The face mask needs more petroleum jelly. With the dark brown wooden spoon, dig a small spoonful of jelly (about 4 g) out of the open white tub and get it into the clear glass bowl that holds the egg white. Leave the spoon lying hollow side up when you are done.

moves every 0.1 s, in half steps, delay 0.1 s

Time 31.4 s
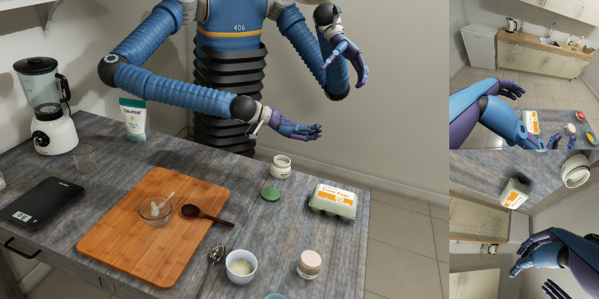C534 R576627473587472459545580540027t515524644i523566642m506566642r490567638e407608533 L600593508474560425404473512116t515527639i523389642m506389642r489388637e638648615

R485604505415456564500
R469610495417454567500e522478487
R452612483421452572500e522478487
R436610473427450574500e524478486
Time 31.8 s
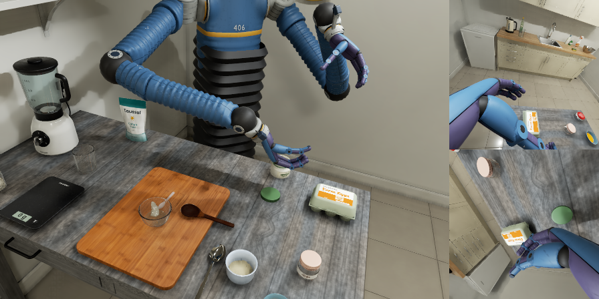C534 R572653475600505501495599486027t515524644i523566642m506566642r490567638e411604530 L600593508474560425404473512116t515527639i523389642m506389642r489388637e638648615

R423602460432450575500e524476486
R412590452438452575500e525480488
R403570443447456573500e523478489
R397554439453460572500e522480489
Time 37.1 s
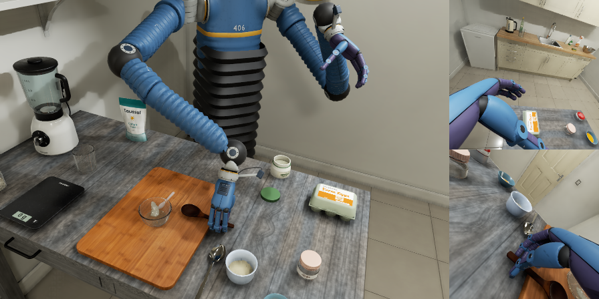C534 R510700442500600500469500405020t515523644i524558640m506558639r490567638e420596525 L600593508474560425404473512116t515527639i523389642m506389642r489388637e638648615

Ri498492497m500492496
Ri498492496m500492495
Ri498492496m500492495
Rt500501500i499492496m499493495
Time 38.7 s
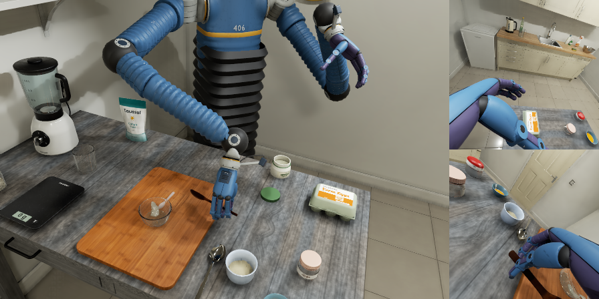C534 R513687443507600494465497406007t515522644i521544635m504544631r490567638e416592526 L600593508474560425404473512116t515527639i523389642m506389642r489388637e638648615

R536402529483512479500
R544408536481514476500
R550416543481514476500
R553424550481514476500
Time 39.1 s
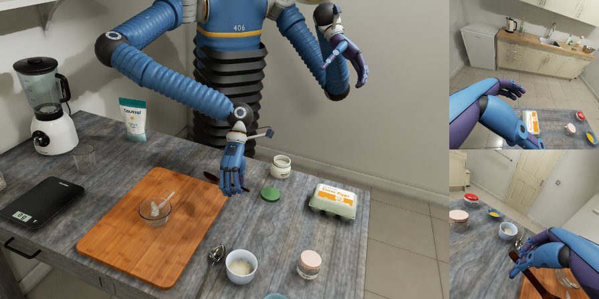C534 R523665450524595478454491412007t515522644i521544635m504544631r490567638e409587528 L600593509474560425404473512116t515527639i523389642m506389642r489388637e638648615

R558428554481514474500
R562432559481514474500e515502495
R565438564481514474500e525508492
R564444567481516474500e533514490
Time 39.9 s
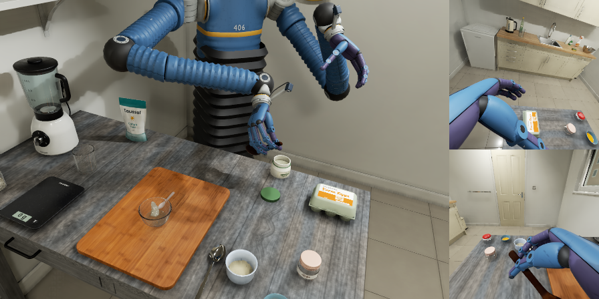C534 R549641473548570447433490426007t515522644i521544635m504544631r490567638e417590525 L600593508474560425404473512116t515527639i523389642m506389642r489388637e638648616

R555478571478516473500e583448475
R549486569478516473500e594422474
R543496566481516474500e601426479
R534512561481516474500e607442486
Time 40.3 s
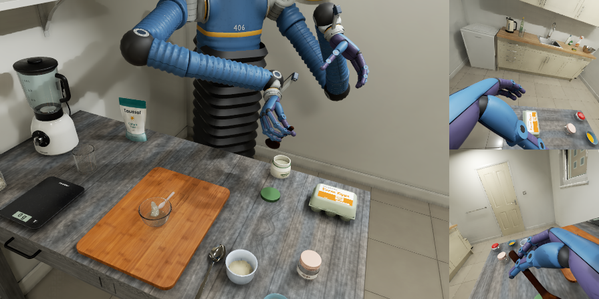C534 R560637487553550432423494436007t515522644i521544635m504544631r490567638e433583521 L600593508474560425404473512116t515527639i523389642m506389642r489388637e638648615

R528534558481516474500e614462491
R519546548482514477500e607482497
R513544536487510482500e583502502
R507528523492508488500e552510501
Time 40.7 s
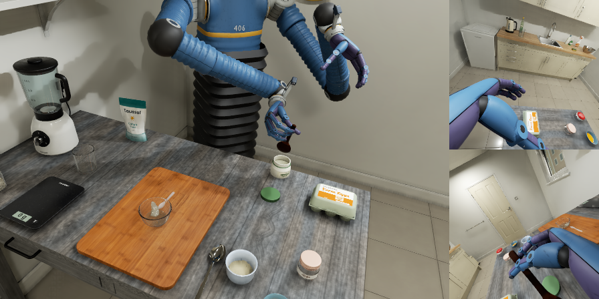C534 R566644498553529421417501444007t515522644i521544635m504544630r490567638e455573519 L600593509474560425404473512116t515527639i523389642m506389642r489388637e638648615

R501506511e525502501
R496510506500502500500
hold
hold
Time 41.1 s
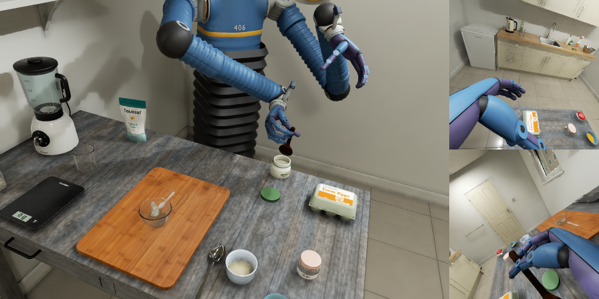C534 R566646499552525418415503447007t515522644i521544635m504544630r490567638e462574519 L600593509474560424404473512116t515527639i523389642m506389642r489388637e638648616

hold
hold
R498498501
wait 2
L499496503
hold
R498498501
R500508500497494508500e516484501
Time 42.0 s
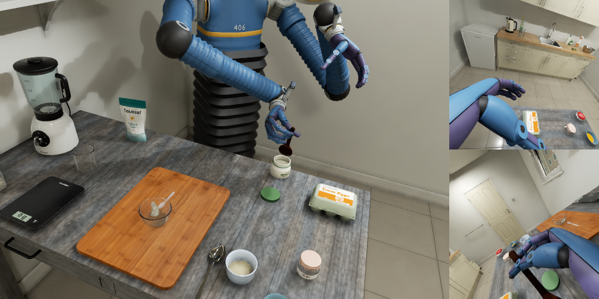C534 R566647499552526419415503447007t515522644i521544635m504544630r490567638e462574519 L600593509474560425404473512116t515527639i523389642m506389642r489388637e638648615

R502520499494488514500e535464503 Le501500502
R503526501495490512500e538472504
R504534507497494508500e538496504 Le499504498
R504534507502498504500e536502505
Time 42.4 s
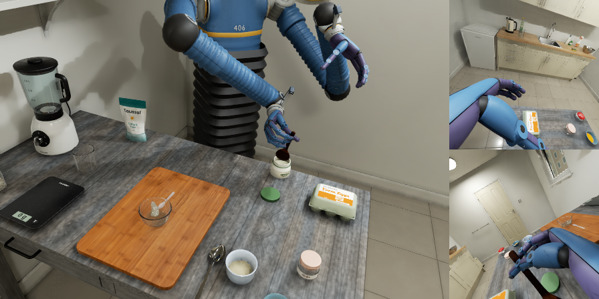C534 R567653499555527421419494441007t515522644i521544635m504544630r490567638e467569520 L600593509474560425404473512116t515527639i523389642m506389642r489388637e639648615

R504526507504500498500e538490506 Le499492503
R499538507507500496500e526506503
R502524504511500495500e504510500
R495530498519500493500
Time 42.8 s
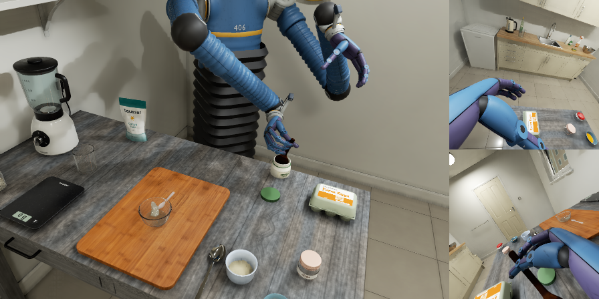C534 R568660500556529423419498441007t515522644i521544635m504544630r490567638e474569521 L600592509474560424404473512116t515527639i523389642m506389642r489388637e638647616

R490528489523500489500
R489520481528500484500
R486522480531500485500
R488520479531500485500e431526496
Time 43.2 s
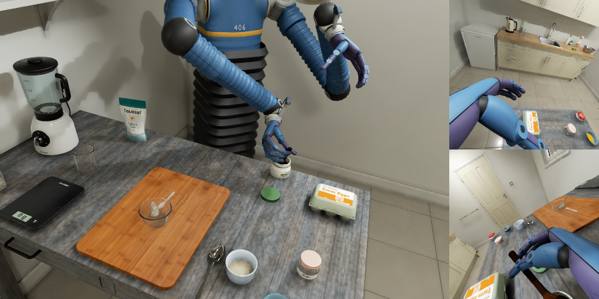C534 R566667497559538429420518443007t515522644i521544635m504544630r490567638e463572519 L600593509474560425404473512116t515527639i523389642m506389642r489388637e639648616

R488520479531500485500e428530498
R485520478532498484500e431520500
R487512478531498482500
R485512478531500482500
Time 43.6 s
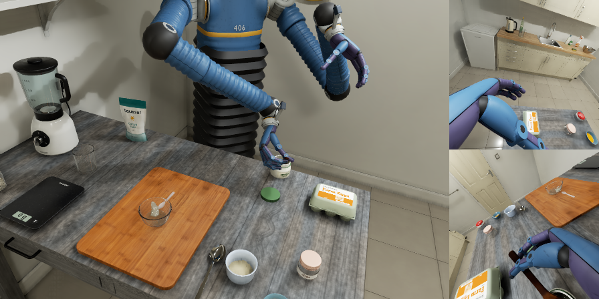C534 R564672493564546438423537448007t515522644i521544635m504544630r490567638e451576519 L600593509474560425404473512116t515527639i523389642m506389642r489388637e639648615

R485510478531500485500
R489498481527498487500
R492484484523498489500
R493476486516500492500
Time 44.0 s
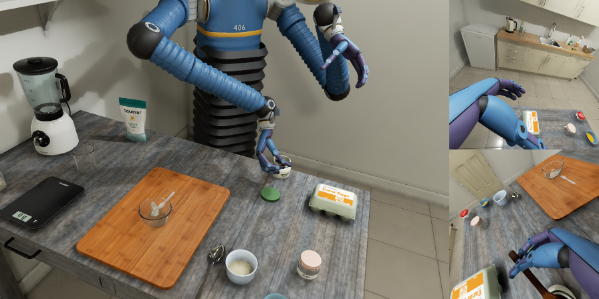C534 R561674489569550448428556458007t515522644i521544635m504544630r490567638e439577520 L600593509474560425404473512116t515527639i523389642m506389642r489388637e638648616

R493472490509500496500
R496482497505498497500
hold
R501496502
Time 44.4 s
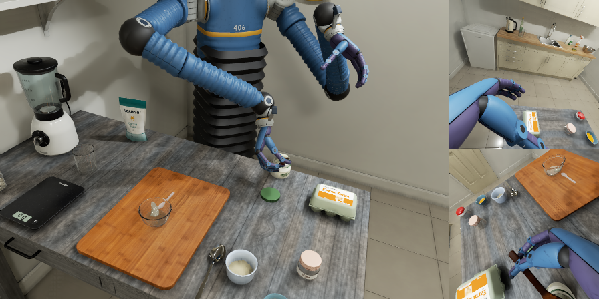C534 R560670487571551452431561462007t515522644i521544635m504544630r490567638e433574521 L600593509474560425404473512116t515527639i523389642m506389642r489388637e638648615

hold
hold
hold
hold
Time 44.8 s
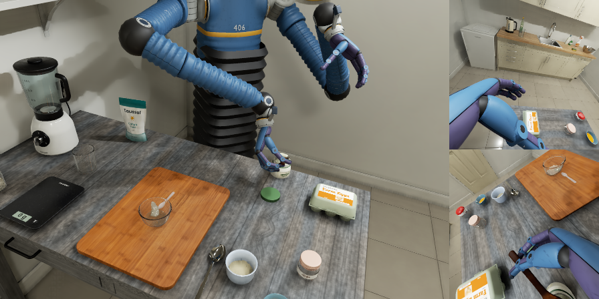C534 R560670487571551452431561462007t515522644i521544635m504544630r490567638e433574521 L600593509474560425404473512116t515527639i523389642m506389642r489388637e638648615

R502496504
hold
hold
hold
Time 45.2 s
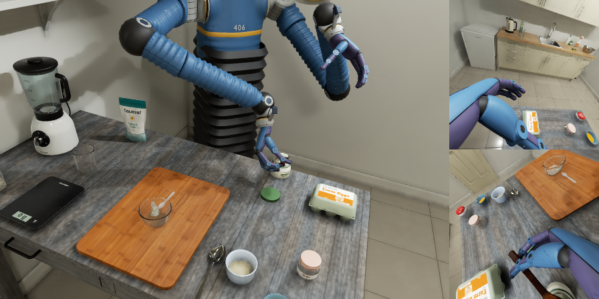C534 R561670487571551452431561462007t515522644i521544635m504544630r490567638e433574521 L600593509474560425404473512116t515527639i523389642m506389642r489388637e639648615

R487484495497504504500e502488499 Le498504501
R470470488496508506500e494476501
R450454480495514512500
R436448473494516514500
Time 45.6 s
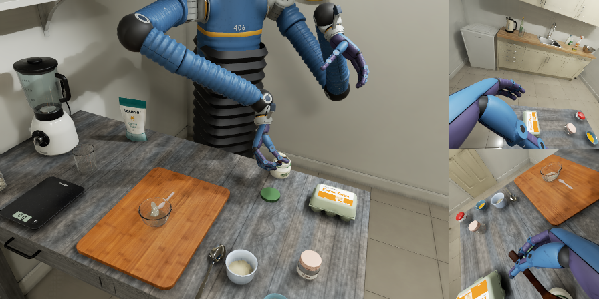C534 R556667485568553448427558464007t515522644i521544635m504544630r490567638e432571521 L600593509474560425404473512116t515527639i523389642m506389642r489388637e638648615

R426452467494516514500
R419460462495516512500e465474510
R418466460495516512500e463474511
R418472460495516512500e463482511
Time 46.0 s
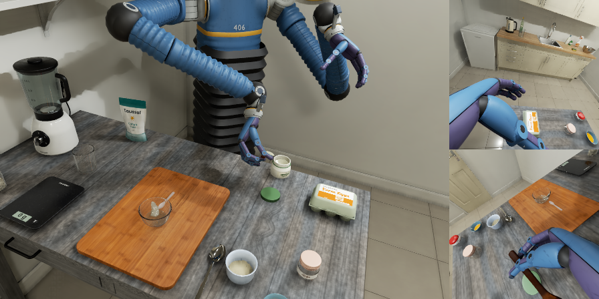C534 R539658476556556439418549470007t515522644i521544635m504544630r490567638e424564523 L600593509474560425404473512116t515527639i523389642m506389642r489388637e638648616

R417476458495516512500e461488512
R417474458493514512500e466488512
R415478459495514512500e462488514
R416478456495514512500
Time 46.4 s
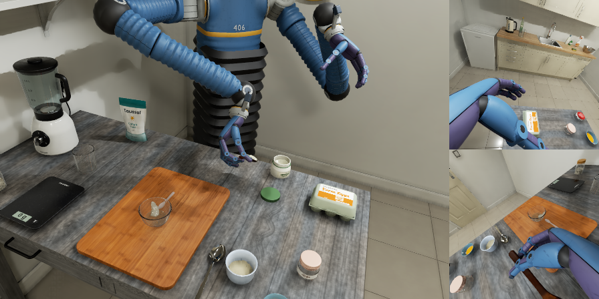C534 R518653465542558430411540479007t515522644i521544635m504544630r490567638e412559527 L600593509474560425404473512116t515527639i523389642m506389642r489388637e638648615

R416480456495514512500
R416484456495514512500
R416484456494514510500e469494513
R416482456494514510500e475492512
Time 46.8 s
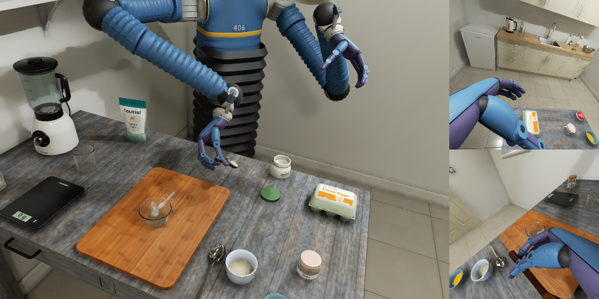C534 R501650456532558425407533485007t515522644i521544635m504544630r490567638e405558530 L600593509474560425404473512116t515527639i523389642m506389642r489388637e638648615

R417482458495514512500
R417488458496514511500
R415486454495514512500e464530513
R414486455495514512500
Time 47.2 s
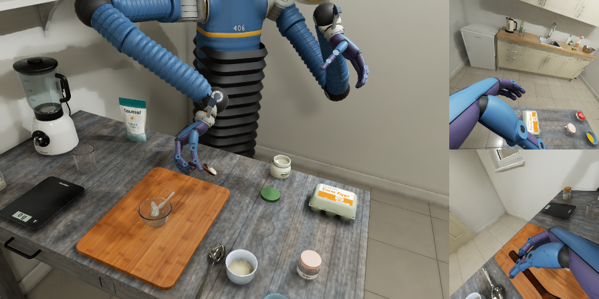C534 R482648446520557420403525494007t515522644i521544635m504544630r490567638e398557533 L600593509474560425404473512116t515527639i523389642m506389642r489388637e638648615

R413490458495514512500
R417490458493514512500
R417492458493516512500
R417496458493518512500e502504499
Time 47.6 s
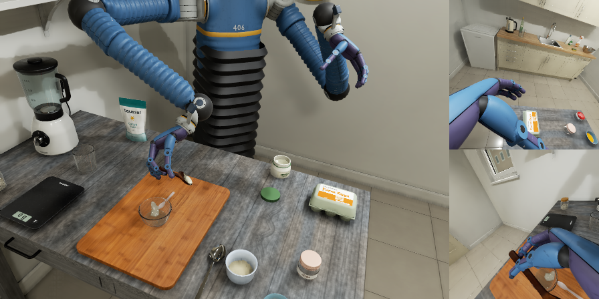C534 R462646435507555417401516503007t515522644i521544635m504544630r490567638e391561536 L599593509474560425404473512116t515527639i523389642m506389642r489388637e638648616

R418504460492520515500
R422510463491520518500
R437512471492518515500
R457512481495514512500
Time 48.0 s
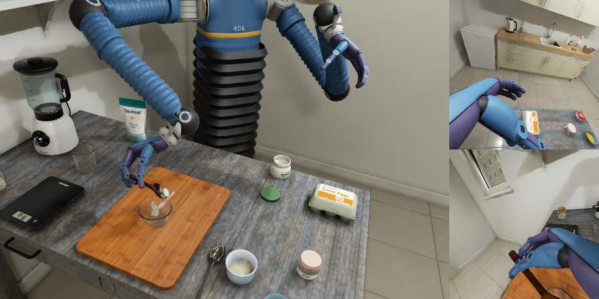C534 R444648426489550414401506516007t515522644i521544635m504544630r490567638e392563536 L600593508474560425404473512116t515527639i523389642m506389642r489388637e639648615

R480506492496508506500
hold
hold
hold
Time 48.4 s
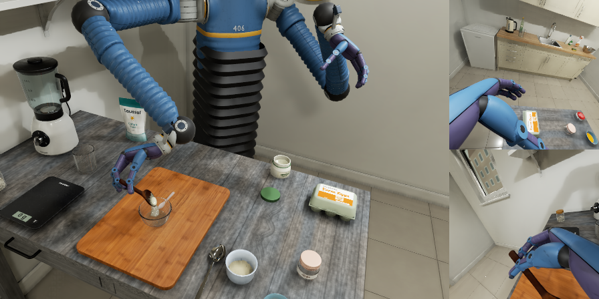C534 R440650424483548414402502521007t515522644i521544635m504544630r490567638e394565534 L600593509474560425404473512116t515527639i523389642m506389642r489388637e639648615

hold
hold
hold
hold
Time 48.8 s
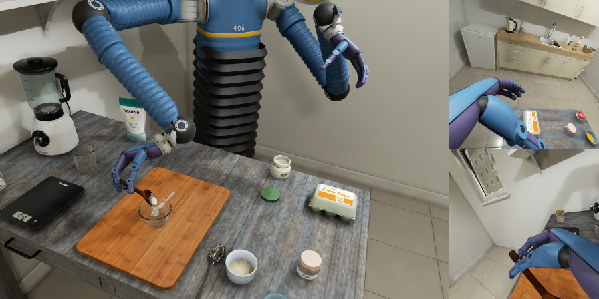C534 R440650424483548414402502521007t515522645i521544635m504544630r490567638e394565534 L600593509474560425404473512116t515527639i523389642m506389642r489388637e638648615

hold
hold
hold
hold
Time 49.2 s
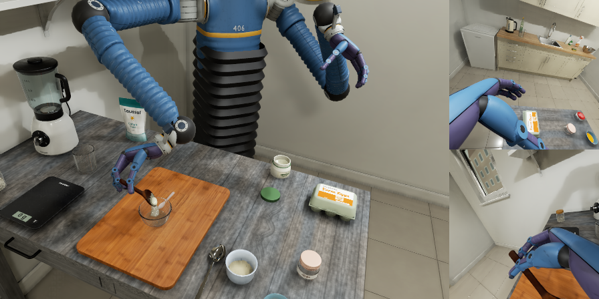C534 R440650424483548414402502521007t515522644i521544635m504544630r490567638e394565534 L600593509474560425404473512116t515527639i523389642m506389642r489388637e638648615

hold
hold
hold
R514502506498500510500
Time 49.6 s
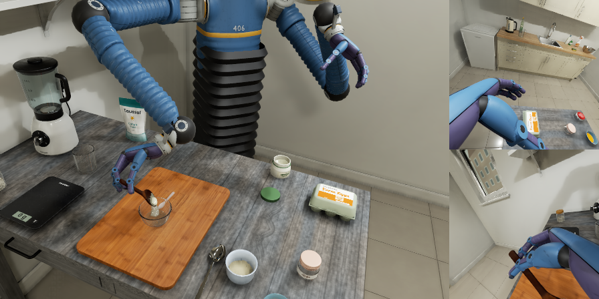C534 R440650424483548414402502521007t515522644i521544635m504544630r490567638e394565534 L600593509474560425404473512116t515527639i523389642m506389642r489388637e638648615

R529510508495500522500
R539516508495500531500
R544516508495500536500
R545518509495500536500
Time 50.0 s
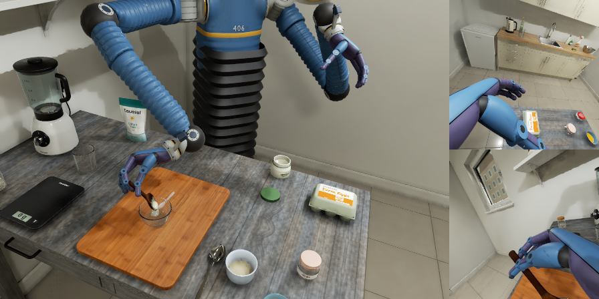C534 R445653425475542413403486521007t515522644i521544635m504544630r490567638e402567530 L600593508474560425404473512116t515527639i523389642m506389642r489388637e639648615

R542518508494500534500
R533518508495500527500
R524518508495500518500
R513516505496500511500
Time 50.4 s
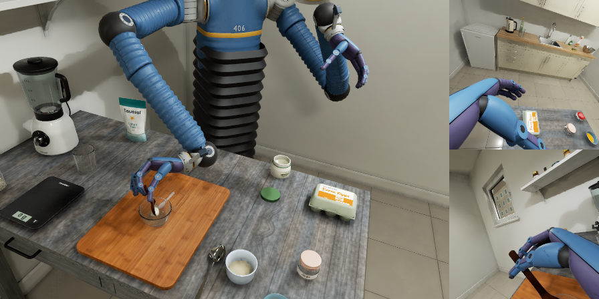C534 R453658426467532411409465522007t515522645i521544635m504544630r490567638e419572524 L600593508474560425404473512116t515527639i523389642m506389642r489388637e638648615

R506516504498500505500
R504514505499500503500
R506514504499500503500e524514495
R504510503
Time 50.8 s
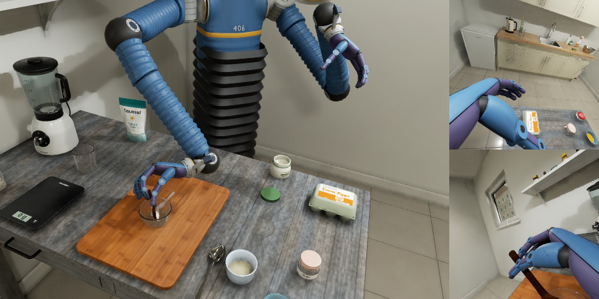C534 R454661426466530411410462522007t515522645i521544635m504544630r490567638e422575523 L600593509474560425404473512116t515527639i523389642m506389642r489388637e638648615

R504504503501500502500
R499500503
hold
R496494502
